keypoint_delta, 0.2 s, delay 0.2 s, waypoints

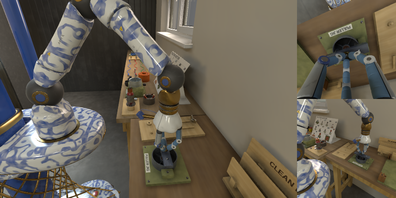R 62 389 390, 0 100 1, 70 -1 72, 9, tips 0 -11 146, 13 7 146, -11 6 147. Base. Camera 479, 0 46 89, 100 0 0

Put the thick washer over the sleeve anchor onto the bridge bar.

R500503500507500507494501493t500504498i492496496m508496496 B500500500
